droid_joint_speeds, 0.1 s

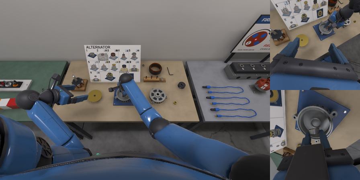R joints -35 29 67 3 -82 88, 551 129 83, 18 18 -97, -78 -58 -25, 31. L joints 45 1 136 49 -114 133, 416 333 287, 60 -37 -71, -53 -85 -1, 94. Torso joints 786. Base. Camera 99 6 848, 53 4 -84, 8 -100 0

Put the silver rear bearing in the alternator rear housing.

[0.17, -0.15, 0.17, 0.44, 0.21, 0.35, 1.00, 0.00, 0.00, 0.01, 0.00, 0.00, 0.00, 0.00, 0.000, 0.000, 0.000, 0.00]
